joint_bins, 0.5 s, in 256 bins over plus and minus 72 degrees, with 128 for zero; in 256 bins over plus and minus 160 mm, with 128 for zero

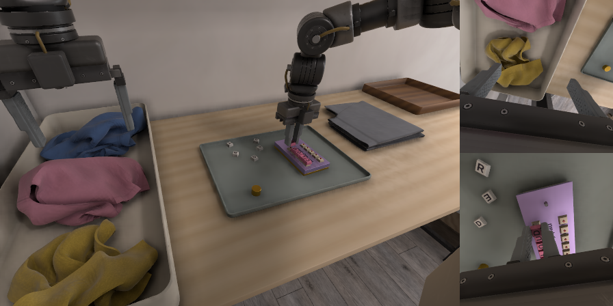R joints 106 65 -125 99 -69 3 -35, 453 -512 60, 0 0 -100, -39 -92 0, 17. L joints 120 -11 -116 69 -70 39 149, 550 -35 252, 0 0 -100, -36 -93 0, 110. Torso joints 689. Camera 192 21 423, 56 -58 -59, -71 -70 1

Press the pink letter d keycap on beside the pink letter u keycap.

125 128 128 127 131 127 128 0 128 128 128 128 128 128 128 255 128
